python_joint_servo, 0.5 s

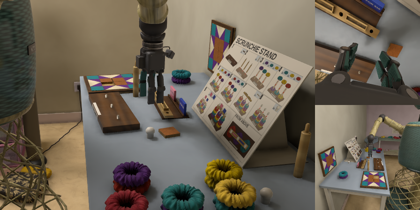R joints 118 20 56 122 -77 -57 67, 556 43 93, 0 1 -100, 40 -92 -1, 62. Torso joints 607. Base. Camera 586 -1036 474, -1 93 -36, 100 2 3
arm.servo_j([2.067, 0.342, 0.983, 2.121, -1.337, -0.997, 1.162])
arm.gripper.move(0.062)
torso.move(0.607)
base.move(0.000, 0.000, 0.000)

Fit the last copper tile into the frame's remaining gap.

arm.servo_j([2.048, 0.485, 0.901, 2.068, -1.365, -1.006, 0.947])
